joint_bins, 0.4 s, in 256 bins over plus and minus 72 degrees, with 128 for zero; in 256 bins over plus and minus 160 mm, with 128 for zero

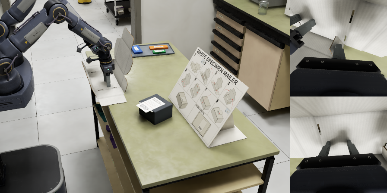R joints -24 66 -21 75 0 46 14, 561 -72 835, 0 0 -100, -2 100 0, 55. L joints -15 51 -13 97 38 9 -26, 584 83 877, 43 -29 -85, -3 94 -34, 0. Torso joints 548. Base. Camera 286 -1653 1740, 25 81 -53, 95 -30 0

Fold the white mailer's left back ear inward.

128 128 128 128 128 128 128 129 118 136 119 119 128 133 137 1 128 128 128 128
